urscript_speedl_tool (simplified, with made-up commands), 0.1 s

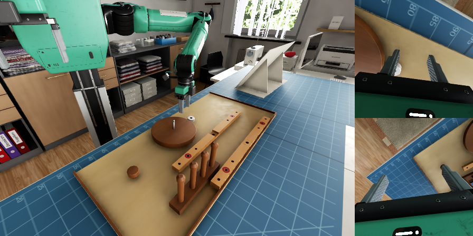R -338 97 403, 0 100 0, 91 0 41, 110. L 32 391 688, 0 100 1, 47 0 88, 56. Base. Camera 440, 0 55 84, 100 0 0

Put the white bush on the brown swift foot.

right: speedl(in_tool([0.000, 0.000, 0.000, 0.00, 0.00, 0.00]), a=5)
right: rq_move(0)
left: speedl(in_tool([-0.052, -0.049, -0.021, 0.01, -0.01, -1.08]), a=5)
left: rq_move(124)
set_base([0.000, 0.000, 0.00])
